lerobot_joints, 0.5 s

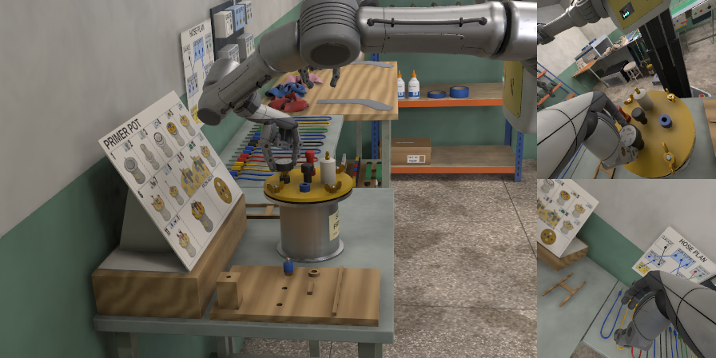R joints 71 95 -71 114 -105 52 -136, 562 -372 302, 0 0 -100, 100 1 0, 44, tips 14 20 134, 26 81 135, 7 81 136, -11 44 71. L joints 94 33 -116 62 -21 75 61, 611 40 210, -4 -1 -100, 76 65 -4, 22, tips 14 -25 134, 16 -77 135, 7 -49 67, -11 -47 60. Torso joints 810. Base. Camera 365 1463 687, 18 -92 -34, -98 -17 -6
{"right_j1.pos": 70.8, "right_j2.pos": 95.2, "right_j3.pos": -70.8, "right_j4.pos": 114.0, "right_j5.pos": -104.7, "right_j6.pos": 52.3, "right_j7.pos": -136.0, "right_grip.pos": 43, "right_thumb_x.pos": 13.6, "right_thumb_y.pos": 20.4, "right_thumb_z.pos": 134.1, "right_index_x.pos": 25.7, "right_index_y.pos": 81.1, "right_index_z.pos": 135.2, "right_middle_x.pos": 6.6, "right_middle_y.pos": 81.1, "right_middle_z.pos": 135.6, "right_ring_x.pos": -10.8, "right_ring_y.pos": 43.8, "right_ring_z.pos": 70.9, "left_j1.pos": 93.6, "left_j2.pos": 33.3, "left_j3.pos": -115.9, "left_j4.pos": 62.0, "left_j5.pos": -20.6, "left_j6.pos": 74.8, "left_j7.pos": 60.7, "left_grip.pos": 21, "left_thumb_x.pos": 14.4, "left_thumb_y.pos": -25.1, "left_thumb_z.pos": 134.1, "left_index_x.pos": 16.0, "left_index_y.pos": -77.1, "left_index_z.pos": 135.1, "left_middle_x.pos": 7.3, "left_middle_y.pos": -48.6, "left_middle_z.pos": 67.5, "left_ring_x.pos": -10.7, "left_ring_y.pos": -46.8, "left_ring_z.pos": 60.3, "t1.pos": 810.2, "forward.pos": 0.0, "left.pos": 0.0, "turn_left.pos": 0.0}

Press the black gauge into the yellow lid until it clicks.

{"right_j1.pos": 70.7, "right_j2.pos": 95.1, "right_j3.pos": -70.9, "right_j4.pos": 114.0, "right_j5.pos": -104.9, "right_j6.pos": 52.2, "right_j7.pos": -135.9, "right_grip.pos": 43, "right_thumb_x.pos": 13.8, "right_thumb_y.pos": 20.6, "right_thumb_z.pos": 134.1, "right_index_x.pos": 25.6, "right_index_y.pos": 81.4, "right_index_z.pos": 135.1, "right_middle_x.pos": 6.6, "right_middle_y.pos": 81.2, "right_middle_z.pos": 135.6, "right_ring_x.pos": -10.8, "right_ring_y.pos": 43.7, "right_ring_z.pos": 70.6, "left_j1.pos": 93.7, "left_j2.pos": 32.8, "left_j3.pos": -117.2, "left_j4.pos": 61.9, "left_j5.pos": -19.5, "left_j6.pos": 74.2, "left_j7.pos": 59.8, "left_grip.pos": 6, "left_thumb_x.pos": 14.4, "left_thumb_y.pos": -60.2, "left_thumb_z.pos": 122.1, "left_index_x.pos": 21.9, "left_index_y.pos": -41.5, "left_index_z.pos": 122.1, "left_middle_x.pos": 7.3, "left_middle_y.pos": -48.1, "left_middle_z.pos": 68.3, "left_ring_x.pos": -10.7, "left_ring_y.pos": -46.8, "left_ring_z.pos": 60.3, "t1.pos": 811.5, "forward.pos": 0.1, "left.pos": 0.0, "turn_left.pos": 0.0}
